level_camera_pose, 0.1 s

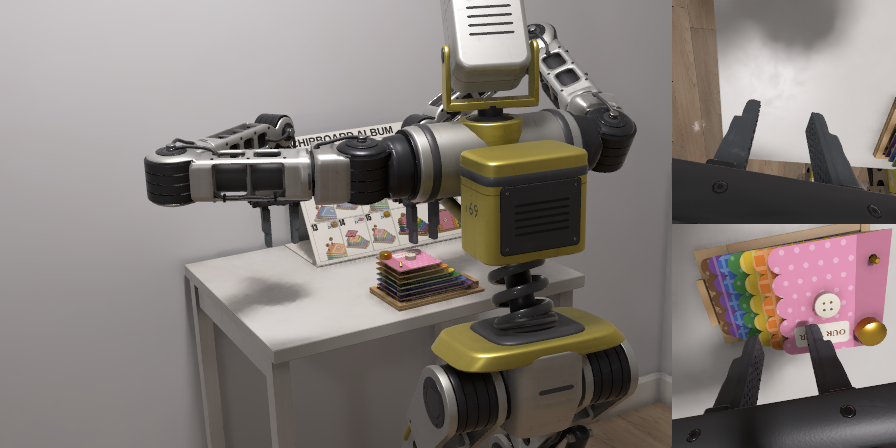R 144 538 1700, 0 100 0, -87 0 -49, 37. L -132 509 1631, 0 100 1, 95 0 31, 40. Base. Camera 653, -2 29 96, 100 5 0
R536635675500600500413500451037 L467627658500600501595500531040 B500500500

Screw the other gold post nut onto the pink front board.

R545637678500600500438500421037
